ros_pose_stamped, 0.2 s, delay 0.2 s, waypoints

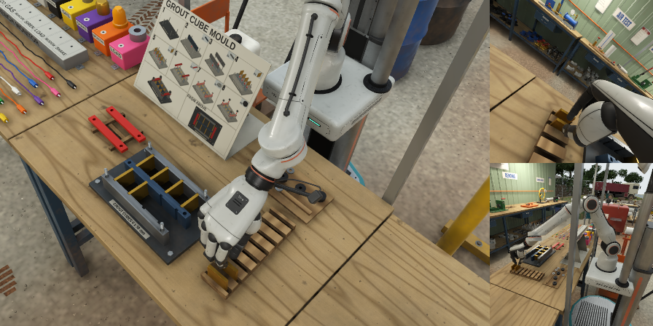R 705 262 84, 10 0 -100, 100 0 10, 1, tips 21 50 176, 22 83 178, 9 62 105, -14 57 94, -30 56 84. Base. Camera 1090 584 1011, -50 -40 -77, -69 72 7
pose: {position: {x: 0.7045, y: 0.2621, z: 0.0836}, orientation: {x: 0.707, y: 0.705, z: 0.033, w: 0.034}}
gripper: {position: 0.0015}
thumb: {thumb_x: 0.0209, thumb_y: 0.0498, thumb_z: 0.1763}
index: {index_x: 0.0223, index_y: 0.0833, index_z: 0.1780}
middle: {middle_x: 0.0088, middle_y: 0.0618, middle_z: 0.1053}
ring: {ring_x: -0.0141, ring_y: 0.0572, ring_z: 0.0937}
little: {little_x: -0.0300, little_y: 0.0558, little_z: 0.0844}
base: {forward: 0.0000, left: 0.0000, turn_left: 0.000}

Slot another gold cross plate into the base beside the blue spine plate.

pose: {position: {x: 0.7056, y: 0.2623, z: 0.0627}, orientation: {x: 0.707, y: 0.705, z: 0.033, w: 0.034}}
gripper: {position: 0.0017}
thumb: {thumb_x: 0.0210, thumb_y: 0.0502, thumb_z: 0.1763}
index: {index_x: 0.0219, index_y: 0.0833, index_z: 0.1779}
middle: {middle_x: 0.0083, middle_y: 0.0618, middle_z: 0.1045}
ring: {ring_x: -0.0142, ring_y: 0.0573, ring_z: 0.0933}
little: {little_x: -0.0295, little_y: 0.0558, little_z: 0.0844}
base: {forward: 0.0002, left: 0.0004, turn_left: -0.001}
